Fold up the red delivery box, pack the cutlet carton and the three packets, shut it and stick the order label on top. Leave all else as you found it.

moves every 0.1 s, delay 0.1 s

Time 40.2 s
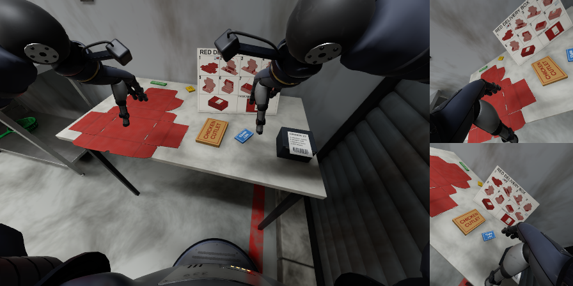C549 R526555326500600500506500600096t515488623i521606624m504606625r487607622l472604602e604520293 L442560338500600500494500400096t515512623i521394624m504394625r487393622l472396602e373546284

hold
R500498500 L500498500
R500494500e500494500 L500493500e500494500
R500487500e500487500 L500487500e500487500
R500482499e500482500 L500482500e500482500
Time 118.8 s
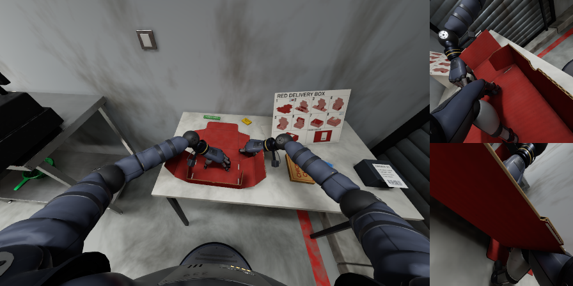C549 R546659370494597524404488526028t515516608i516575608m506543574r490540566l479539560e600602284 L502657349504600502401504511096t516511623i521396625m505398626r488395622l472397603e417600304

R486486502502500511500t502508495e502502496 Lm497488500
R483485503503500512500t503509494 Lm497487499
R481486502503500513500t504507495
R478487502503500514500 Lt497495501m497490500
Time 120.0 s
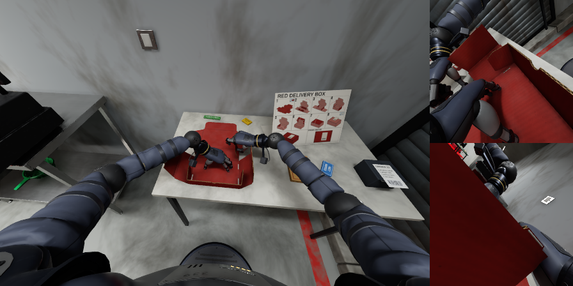C549 R523645374464588532413456523025t521519606i516575608m506543574r490540566l479539560e592607284 L502658348501600501401501510096t517512623i521395624m502384623r488395622l472397603e418600304

R494505504t499499501 Lt494493501i499502501m502516504
R498503503 L497517499m502518504
Rt499500500 Lm503520504
Lm503522503
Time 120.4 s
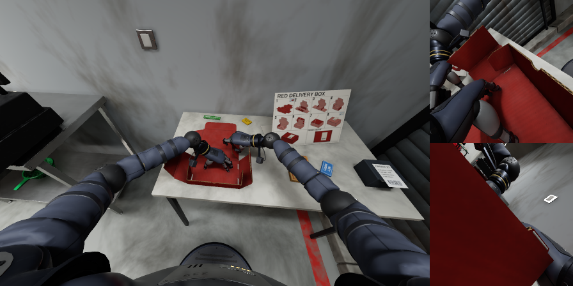C549 R520646374465588531413457524026t520518607i516575608m506543574r490540566l479539560e590607285 L503658348502600501401502510096t516514622i521397625m502386623r488395622l472397603e418600304

Lt494492501m503523503
R500502502500500499500t498501500 Lm503525503
R493506503500499498500 Lt494492501i499499499m503525503
R481514504499497496500e487497512 Lm503525503
R476520504498496494500t500501500 Lt496493501i499497499m502524503
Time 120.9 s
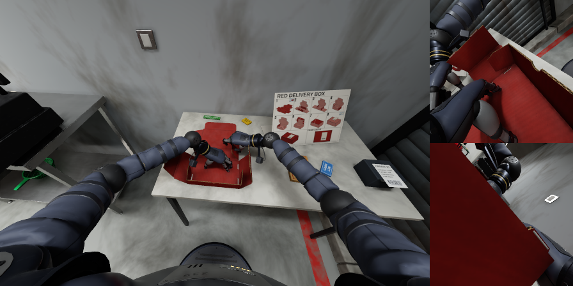C549 R519647375466589531412458523026t518518607i516575608m506543574r490540566l479539560e589607286 L503658348502600501401502510096t514512622i521398626m503391624r488395622l472397603e418600304

R481520504499498494500t501501499 Lm502522503
R489518503 Lt498494501i500495498
R495514502
R498509501 Lt498495501i501499500
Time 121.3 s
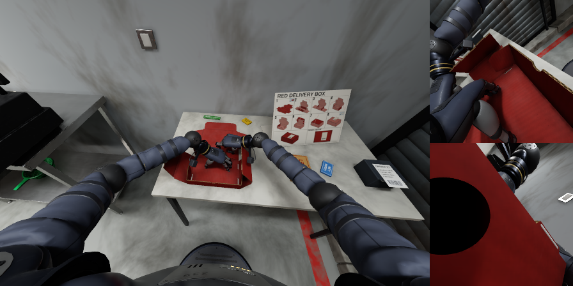C549 R512654375471592527408465520025t519519606i516575608m506543574r490540566l479539560e582606291 L503657348503600501401502510096t513511622i520396625m505396624r488395622l472397603e418600304

R499505501 Lt499495501m501519503
Rt501500500
R500501502 Lt500495501
R503495501500501499500 Lm501518503
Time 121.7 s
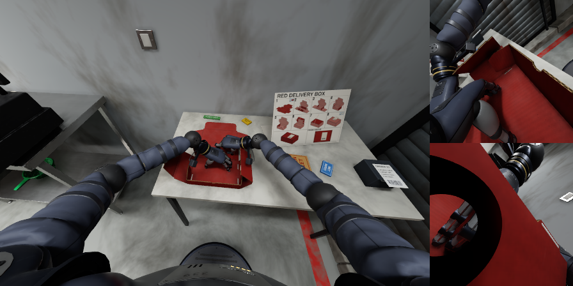C549 R511656375472592527408466520025t519520606i516575608m506543574r490540566l479539560e581606291 L503657348503600502401503511096t513511622i521396625m505397625r488395622l472397603e418600304

R508487501500501497500 Li500501500
R514484500500500495500t501499501 Lt500495501
R520484499499501493500 Lt501495501m500518503
R520490500493497488500t499507501i501495500
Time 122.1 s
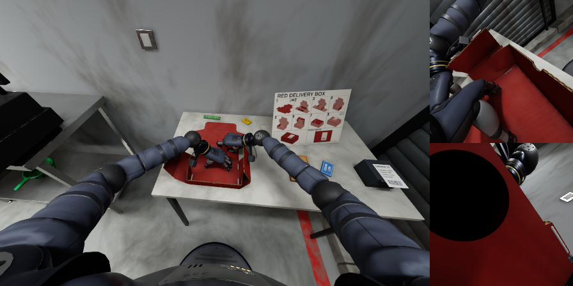C549 R515651375476593526407470520025t520519606i516575608m506543574r490540566l479539560e585604291 L503657348503600502401503511096t513511622i521397625m505396625r488395622l472397603e418600304

R517500502483491482500t497504500
R515505504482491483500t497511500i501489500 Lm500517503
R514503503490495491500t499508500i501495500 Lt502496501
R516502501t500508500i501495500 Lt502496501m500516503
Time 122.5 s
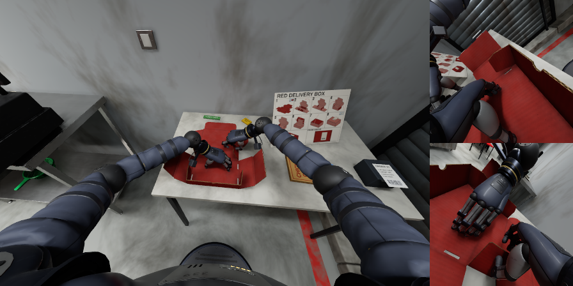C549 R523649374495600507401494514016t518525607i517568608m506543574r490540566l479539560e582594300 L503657348503600502401503511096t513510622i521396625m505397626r488395622l472397603e418600304

R518502500t499497499i500498499 Lt502497501
R515505501t499497498i500496498m500500499r500500499l500500499 Lt503497501
R509505502t500500498i501494498m500500498r500500498l500500498
R504502502t501503499i501494498m500500497r500500497l501500497
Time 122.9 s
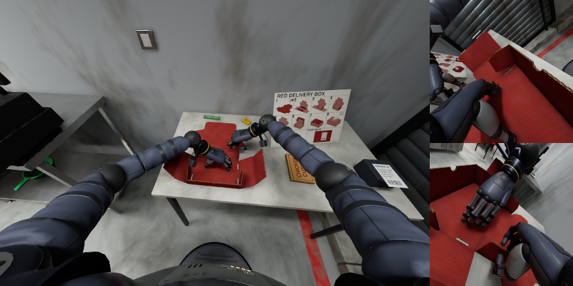C549 R530649373497600505401497513012t517527606i518564607m506543574r490540566l479539559e585593300 L503657349503600502401503511096t514510622i521396625m504397626r488395622l472397603e418600304

Rt501501501i500499501m500500502r500500501l500500501 Lt503496501m500515502
Rt500504501i500497502l500500502
Rt500504501 Lt504497501m499514502
Rt500505500i500495500
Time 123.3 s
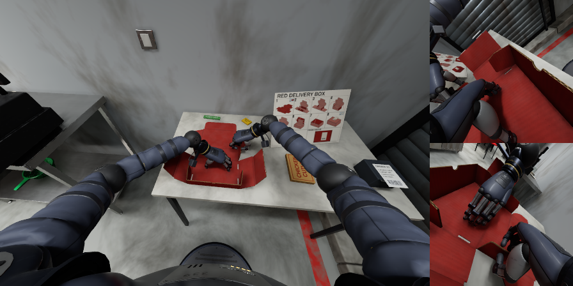C549 R531649373497600505401496513007t518529606i518560608m506543573r490540565l479539559e586593299 L503657349503600502401503511096t514510623i521396625m505397626r488395622l472397603e418600304

Rt500501500i500495500
Rt500499500i501495500
Rt500502499i500498499 Lm500513502
Rt501511495i502492494m500500498r500500498l501500498 Lt505496501
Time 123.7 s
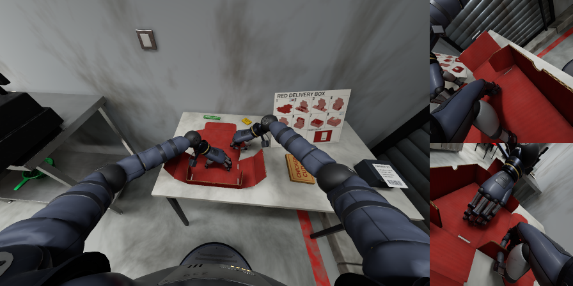C549 R531649373497600505401496513002t517532607i519554608m506544574r490540566l478539560e586593299 L503657348503600502401503512096t514510623i521396625m504397626r488395622l472397603e418600304

Rt502518490i503487489m500500497r500500497l501500497 Lm500512502
Rt503521487i504485488 Lt505497501
Ri502489492m500500497r500500497l501500497 Lm499512503
Rt503522487i503486491m500500497r500500497 Lt505497501
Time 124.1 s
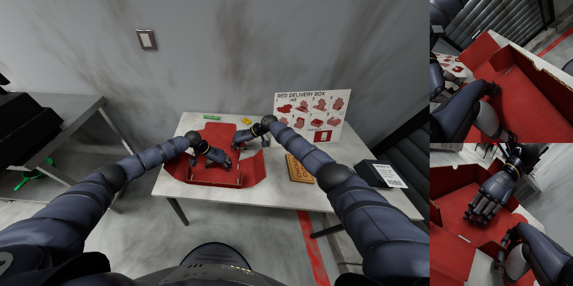C549 R531649373497600505401497513000t517534606i520549604m506545573r490540563l479539557e586593299 L503657348503600502401503512096t514510623i521396625m504397625r488395622l472397603e418600304

Rm500500497l500500498
Ri503485490m500500497r500500497l500500498 Lt505497501m499511503
Rt503522485i503485489m500500497l500500498 Lt505497501
hold
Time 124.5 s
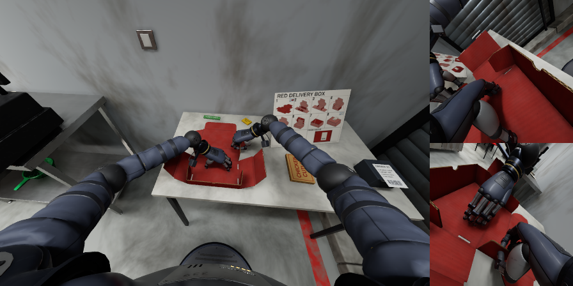C549 R531649373497600505401497513000t517535607i520549605m506546571r491540560l479539554e586593300 L503657349503600502401503512096t515509623i521396625m504396625r488395622l472397603e418600304

Rm500500497r499501498l500501498
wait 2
Rm500500497r500501499l500501499 Lm500511502
hold
Lm500510502
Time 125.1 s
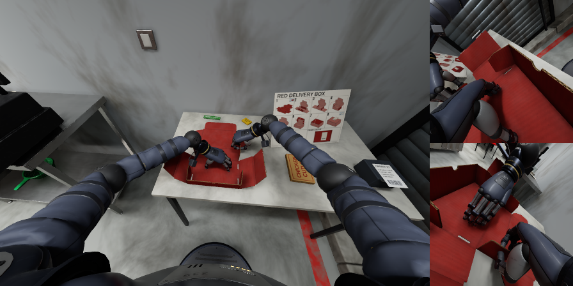C549 R531649373497600505401497513000t517535607i520549606m506548567r490541557l478541551e586593300 L503657348503600502401503511096t516509623i521396625m504396625r488395622l472397603e418600304

Rm500499499r500501499l500501500
Lt502497501
Rm500499499r500501499
hold
Lt501497500m499510503
Rm500499498
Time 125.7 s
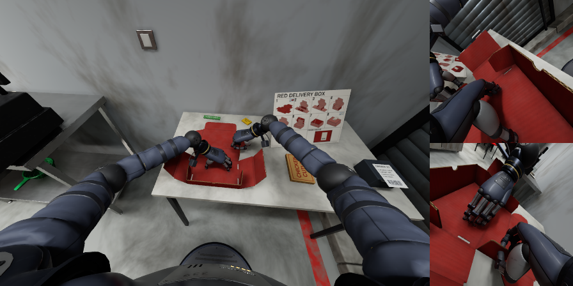C549 R531649373497600505401496513000t517535607i520549606m506546564r490543556l478542551e586593300 L503657348503600502401502511096t517509623i521396625m504396625r488395622l472397603e418600304

Lm499509503
hold
Lt501498501m500510503
hold
Lt500497501
hold
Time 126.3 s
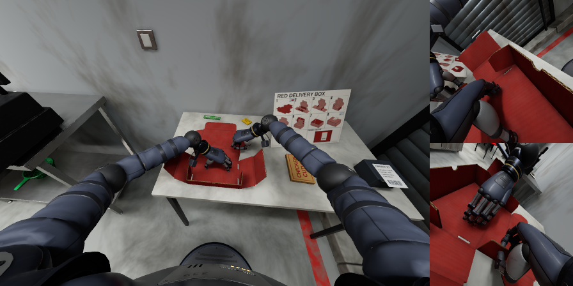C549 R531649373497600505401496513000t517535607i520549606m506545563r490543556l478542551e586593300 L503657348503600502401502511096t516509623i521396625m504396625r488395622l472397603e418600304

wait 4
Lt499497500
hold
Lt499497501
hold
hold
hold
Lt499497500
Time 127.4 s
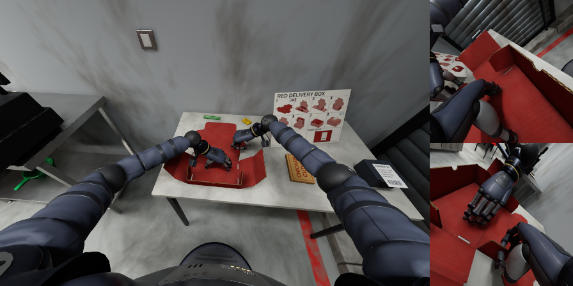C549 R531649373497600505401496513000t517535607i520549606m506545563r490543556l478542551e586593300 L503657348503600502401502511096t516509623i521396625m504396625r488395622l472397603e418600304

Lm500509502
hold
Lt498496501
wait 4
Lm501509503
hold
R500502502
R500501500501500500500
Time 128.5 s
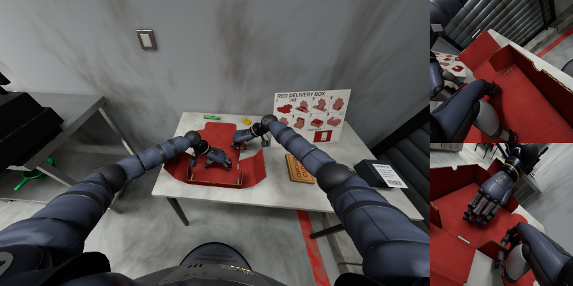C549 R531649373497600505401496513000t517535607i520549606m506545563r490543556l478542551e586593300 L503657348502600502401502511096t516509623i521396625m504395625r488395622l472397603e418600304

R499499497503500500500 Lt497497501
R498497493505500500500t503521485i504485487
R498496490506500499500e520501488 Lt497497500
R496495486507500499500 Lm500509503
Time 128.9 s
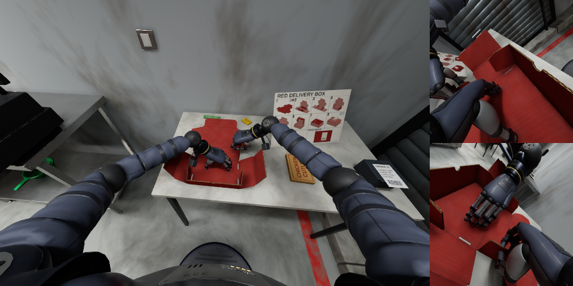C549 R530647371497599511401496513000t517535607i520549606m506545563r490543556l478542551e590594297 L503657348502600501401502510096t516509624i521396625m504396625r488395622l472397603e418600304

R495496483509500499500
R494498479510499500500 Lt496497500
R494500476510499500500 Lt496497501m499509503
R494504475510500499500 Lt496496501
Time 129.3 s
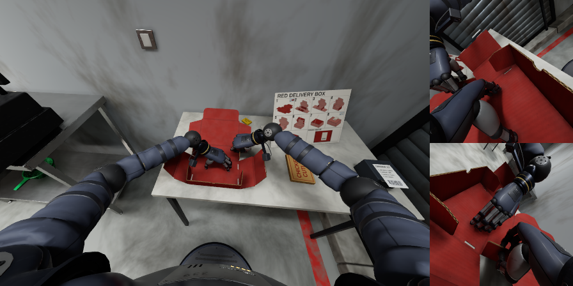C549 R529645364499597526401496513000t515535607i520549607m506546562r490543556l478542551e599595289 L503657348502600501401502511096t516509623i521396625m505395625r488395622l472397603e418600304

R493507476510500499500 Lt496496501
R493510477509499500500 Lt496496500
R494513479507499500500
R495515482506499500500 Lt496497500
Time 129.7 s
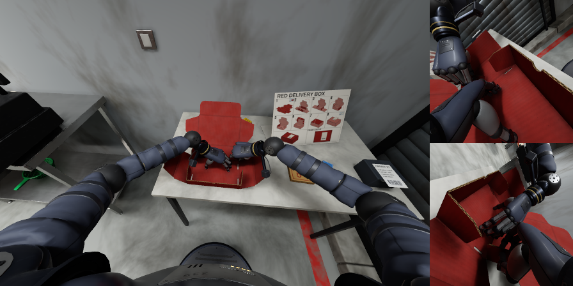C549 R528646356501591542401496512000t513535608i520549607m506547561r490543556l478542551e606598281 L503657348503600501401502511096t516509623i521396625m504396625r488395622l472397603e418600304

R496516486505499500500 Lt496496500
R496518490503499500500t509522484 Lt496497500
R496520492501499500500
R497522495499499500500t508522484i504485487
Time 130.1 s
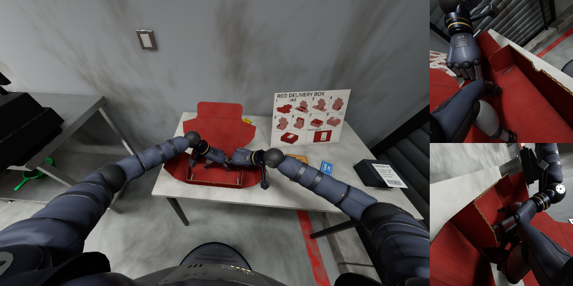C549 R527649352502586551401495511000t513535608i520549607m506546561r490543556l478542551e609601275 L502657349503600502401502510096t515508623i521396625m503395626r488395622l472397603e418600305

R497522499 L495515500498500505500
R498522502 L492505499498497505500t498498501m501510502
R500520505497500500500 L490496499498496505500
L494491501t502503501m503510501
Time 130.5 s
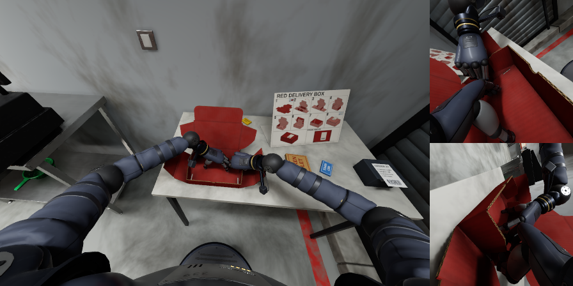C549 R526651350502585553401495511000t512534608i520548607m507546560r490543556l478542551e609602273 L501656348501600501400501507094t512506623i521396625m503398627r488395622l472397603e416600304

R501513503 L497485501t503494502i500508501m501503499r500505500l500504502
L497477498t503494501m500500498e491487505
L490467495500500500500t502488500i500513500m499506498r500511500l500508504
L479459494500498498500t501491499i500511500m500510499r500512500
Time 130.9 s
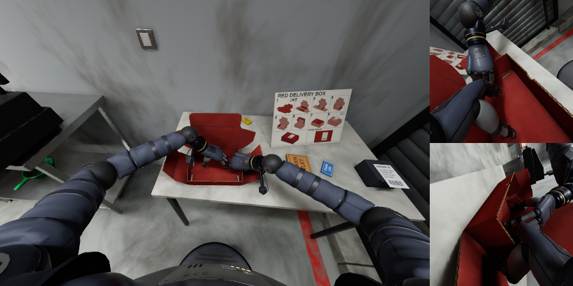C549 R527654350502585552401495511000t512534608i520547607m507546559r490543556l478542551e608603272 L498648346499600500400499506082t515501625i521404626m504405626r488400622l472401605e413596304

L469456495500497496500t500491500i500511500m500511500r500512500l501507503
L462459497499497496500t500498500i500502500m500501500r500509500l501510502
L457465499499496497500t500485499i500508499m500504499r500507500l500510502
L452472502499495498500t500497500i500503500m500503500l500503501
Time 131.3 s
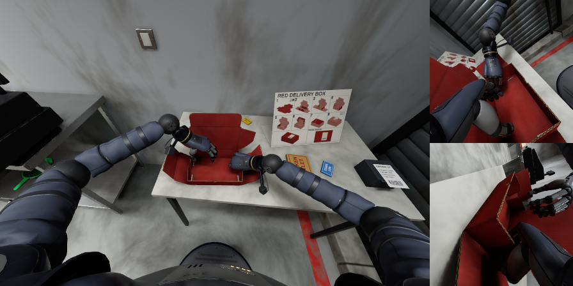C549 R527654350502585552401495511000t512534608i520547607m507546559r490543556l478542551e608603272 L484629344504600500400504502063t515492625i521415625m504414625r488414622l473412609e399588300

L449477504499494498500t500498500m500504500l500502500
L447480504500494498500e467479475
L446486505500494498500l500501499
L445496507500493498500
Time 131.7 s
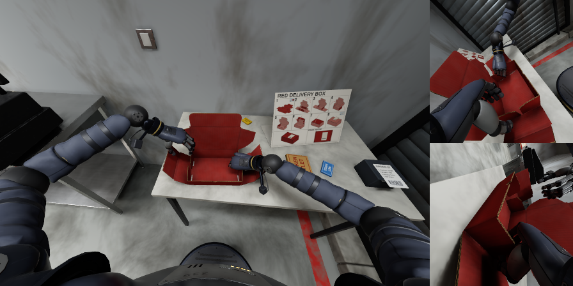C549 R527654350502585552401495511000t512534608i520547607m507546559r490543556l478542551e608603272 L461619345507600501401507493055t515488625i521418626m504418625r488417622l473416609e383580289

L443505508500492497500
L442508508500491497500
L454506507500493498500l500501500
L477503504500497499500
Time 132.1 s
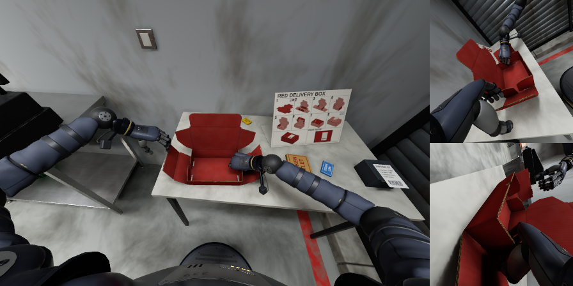C549 R527654350502585552401495511000t512534608i520547607m507546559r490543556l478542551e608603272 L437620348511599503403512480055t515488625i521418626m504418625r488417622l472415609e373575276

hold
hold
hold
hold
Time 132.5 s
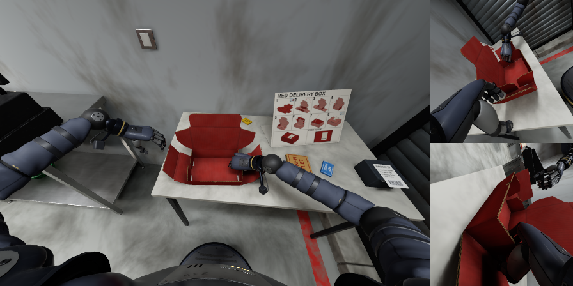C549 R527654350502585552401495511000t512534608i520547607m507546559r490543556l478542551e608603272 L434620348512599503403512479055t515488625i521418626m504418625r488417622l472416609e371574274

hold
L500502502
L500503502
L500502502
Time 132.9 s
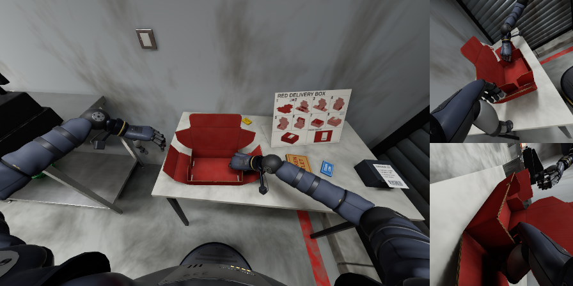C549 R527654350502585552401495511000t512534608i520547607m507546559r490543556l478542551e608603272 L434621349512599503403512479055t515488625i521418626m504418625r488417622l472416609e371574274

hold
hold
L500504500500499499500
L495520494501495493500
L492537488503493487500
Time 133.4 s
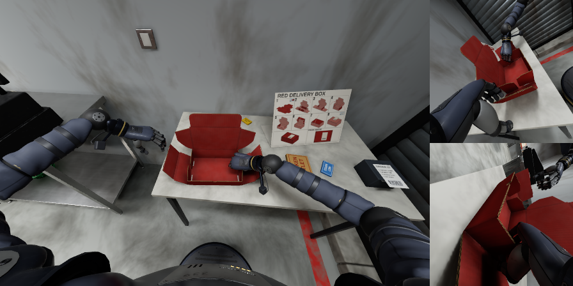C549 R527654350502585552401495511000t512534608i520547607m507546559r490543556l478542551e608603272 L434621349512599503403513479055t515488625i521418626m504418625r488417622l472416609e371575274

L499540491504494485500
L511532498505498485500t500503500i500498500m500498500r500498500l500499501e504518492
L521516501504501486500
R501506500 L526502501503502488500i500498500l500498500
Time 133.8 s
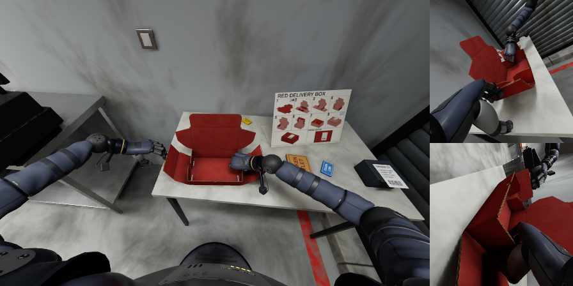C549 R527654350502585552401495511000t512534608i520547607m507546559r490543556l478542551e609603272 L435636345533594510410534473056t515489625i521418626m504418625r488417622l472416609e371580266

L530494500503503492500
L532492500502503495500
L534494502501504497500m500499500l500499500
L535500502500504497500
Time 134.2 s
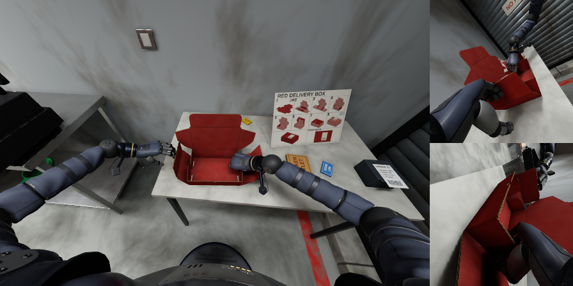C549 R527654350502585552401495511000t512534608i520547607m507546559r490543556l478542551e608603272 L448635345546588512415547478059t515491625i521416626m504416625r488416622l472414609e374586268

L532505502500504497500
L528509501501503497500i500499500e512513511
L523512501501503497500e512512509
L518514502500503499500
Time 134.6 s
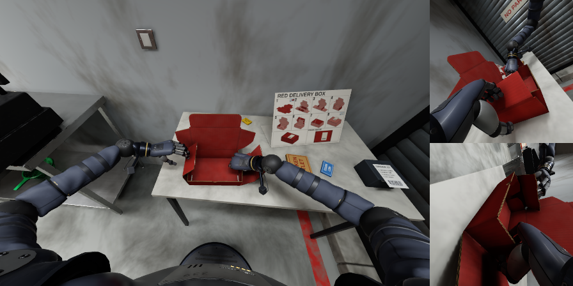C549 R527654350502585552401495511000t512534608i520547607m507546559r490543556l478542551e608603272 L462636346550586510416551484060t515491625i521416625m504415625r488416622l472413609e379592273

L512515503499505506500
L506515503498508513500
L503513504498508515500
L500511504498507515500t500497500m500500501r500502500l500503500
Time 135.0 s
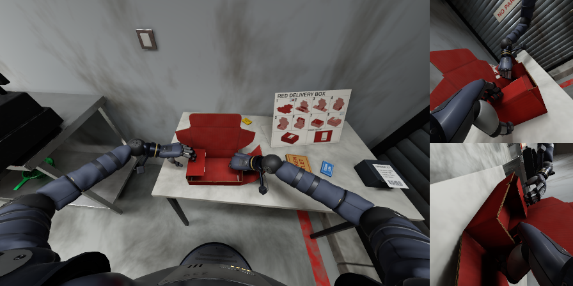C549 R527654350502586552401495511000t512534608i520547607m506546559r490543556l478542551e608603272 L467641346545589505411545490061t515491625i521415625m504414625r488416622l472413609e384594279

L499513503498506515500t500493500i500505500m500504501r500505500l500505500
L500516503499504514500m500506501r500501500
L501519502498503513500r500501500
L502522501498503512500r499501500
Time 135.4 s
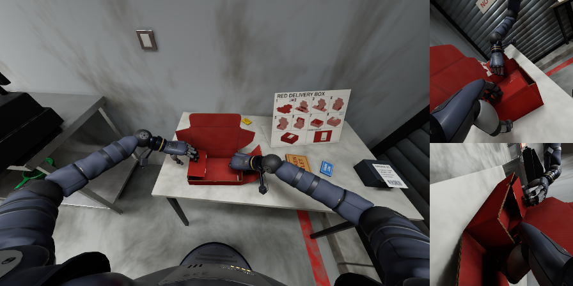C549 R527654351502585552401495511000t512534608i520548607m506546559r490543556l478542551e608603273 L468641348529596503404529499059t515486625i521413625m505411624r488417621l472418609e386591287

L503524501498502513500
L503526500498501515500r500501500
L502527500498501517500t500496499i499509500m499506502r500501500l500502500
L501529499500500519500t500495499i499510500m499506502
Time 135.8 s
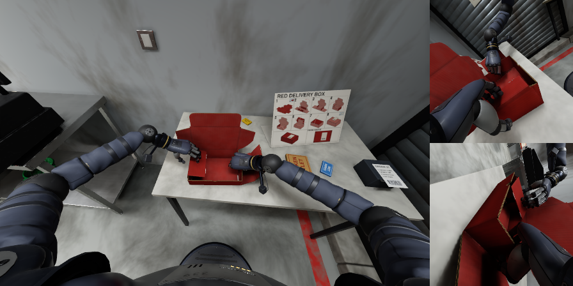C549 R527654351501586552401495511000t512534608i520548607m506546559r490543556l478542551e608603273 L470641349520598502402520502056t515484625i521413625m505413623r487418621l472418609e389589291

L499531497508499517500t500494499i500511500m499506502r500501500l500503500e500496504
L497535496516498514500t500493499i500511500m499505502r500502500l500503500
L494537496520498512500t501492499i500511501m499504502l500504500
L492538497520498510500t501493499i500513502m500504502r500502500
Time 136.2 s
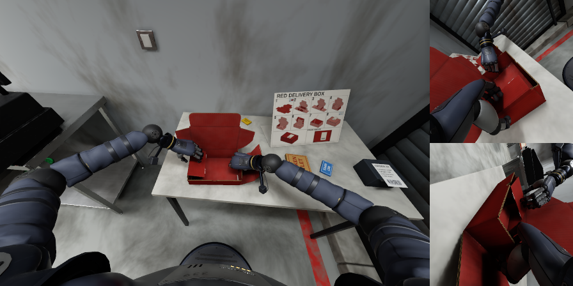C548 R527654351501585552401495511000t512535608i520548607m506546559r490543556l478542551e607603274 L472640349509598516400509503044t515478623i521416623m504421623r487419621l472421609e387586292

R499503505499500500500 L499503505498500500500t500493499i501514502m500503502l500503500
L499502507492501500500t500497499i501513501r500501500l500501500
Lt500504501i501508500m500500501r500501500l500498500
L500503499t499510501i501498500m500497500l500495500
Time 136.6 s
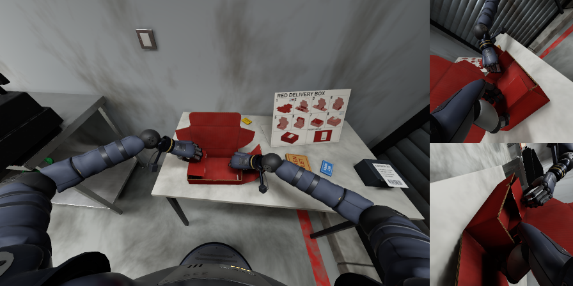C549 R527653351501586552401495511000t512534608i520547607m506546559r490543556l478542551e608602272 L473640348512596526401512503033t516473623i520425625m504425625r487421621l472425609e385585288

Lt500510502
Li501496501m500498500
Lt500503500
Rt507521486i503487488 L499502501500499501500
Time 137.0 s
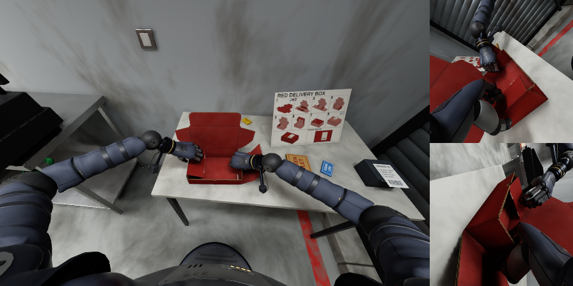C549 R527653351501586552401495511000t512535608i520548607m506546559r490543556l478542551e608602272 L472640348510596527400509503046t515483625i521422625m504422625r487421621l472420609e385585288

R501504500t507518488i503489490 L499502500501496501500i500501500
R501505500t506517489i502491491 L498502499502493500500t500503500i500498500m500498500r500498500l501497500
R501506500t506515490i502492492 L497502497503490500500
R500507500i502492493 L497502497503489500500t500504500i500497499m500496500r500496500l500496500
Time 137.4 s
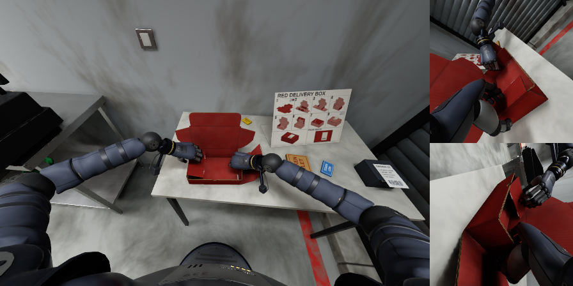C549 R527654351501585552401495511000t512534608i520548607m506546559r490543556l478542551e608603272 L472641348508596528400509498049t515485624i521420626m504422625r487421621l472419609e383585287

Rt506514491i502493493 L497502496502488500500t500503500i500498499m500496500l500497500
Rt506513492i502494494 L498502496502486500500t500504500i500497500m500495500r500496500l500496500
L499502495503485500500t500504500i500497500m500496500r500496500l501499500
L499502495503485501500t500504500i500497500m500497500r500496500l500497500
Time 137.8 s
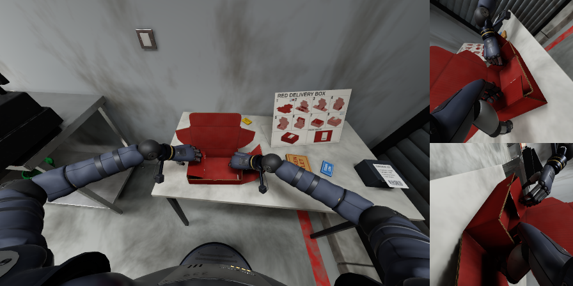C549 R527654351501585552401495511000t513534608i520548606m506546559r490543556l478542551e608603272 L471641346502594533403509479058t515489624i521414625m504417625r487417621l472414609e381586283

L499502495502484501500t500505500i500496500m500496500r500496500l500496500
Ri501494495 L500502495502483501500m500497500r500496500l500499500
L500502494502484501500t500505500i500496500m501495500r500495500l500496499
Rt505512492 L501502494502484501500t500504500i500496500m501496500r500496500l500495498
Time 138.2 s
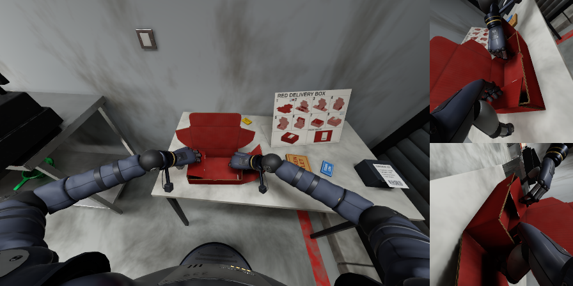C549 R527654351501585552401495511000t513534608i520548606m506546559r490543556l478542551e608603272 L470641343493593536410510457069t515494624i521410625m504411625r487412621l473411609e382593278

L501502495502484502500t500505500i500495500m501495500r500496500
Ri500495496 L502502495502484502500t500505500i500495500m500495500r500496500l499494498
L503502494502483502500t500505500i500495500m500495500r500495500l499494497
L503502494502483502500t500505500i500495500m500495500r500495500l499493497
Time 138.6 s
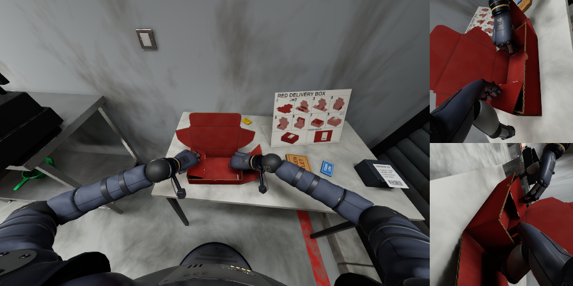C549 R527654351501585552401495511000t513534608i521547606m506546559r490543556l478542551e608603272 L470641340483592536423511437081t515500624i521403625m505404625r487407622l473408608e387601275

L504502494502483502500t500504500i500495500m500495500r500496500
Ri500496496 L505502495502482502500t500505500i500495499m499495500r500495500l500494497
L506502495502483502500m499496500r500496500l500495498
L506503495501484503500t500505499i499496498m499495500r500494500l500494497
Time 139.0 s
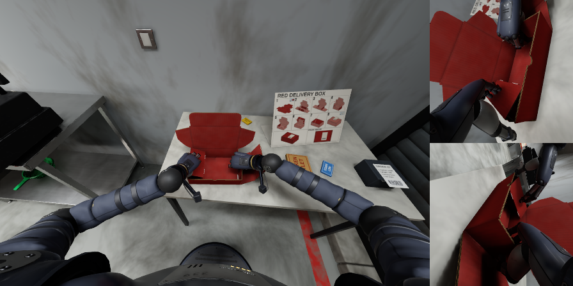C549 R527654351502585552401495511000t513534608i521547606m506546559r490543556l478542551e608603272 L471641337472590533443512419094t515506624i521396625m504397625r487401622l472403606e396611273

L507503495501484503500r500496500
Ri501495496 L507502496501484502500t501500500i499500500m500501500r500499500l500499499
L506502498500486502500i500504502m500504501
L506501500500488502500t500497501i500508503m500506501r500504500l500502501
